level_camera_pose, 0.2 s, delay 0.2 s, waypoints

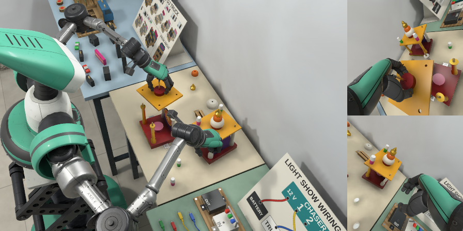R 112 1043 708, 0 100 0, 83 1 55, 31, tips 15 23 124, 23 70 126, 6 70 125, -10 40 66, -21 39 60. L -61 1070 1030, 1 100 1, -98 1 18, 41, tips 16 -20 124, 23 -76 126, 6 -75 125, -10 -43 56, -22 -42 51. Base. Camera 1265, 0 77 64, 100 0 0
R528761427500600500583501555031t500500500i500500500m500500500r500500500l500500500 L485767508501600501402501518041t500500500i500500500m500500500r500500500l500500500 B500500500

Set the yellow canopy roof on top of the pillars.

Ri501499500l500501499 L484770490501600500410501543026t501483497i500508499m501508498r500501500l501500500
